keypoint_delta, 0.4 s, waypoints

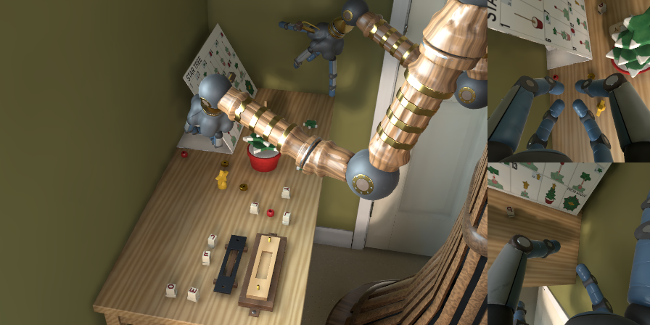R 204 827 1664, -45 78 44, 69 -1 73, 47, tips 0 -33 179, 144 0 160, 0 33 179, -146 0 157. L -99 850 1289, -11 77 62, 94 -12 32, 33, tips 0 29 177, 24 0 176, 0 -24 176, -24 0 176. Base. Camera 1034, 0 60 80, 100 0 0

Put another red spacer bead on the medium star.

R500500500497500497503500503t500500500i503500497m500500500r500500500 L488557523448460537456488488t500504502i509500503m500491503r491500503 B500500500
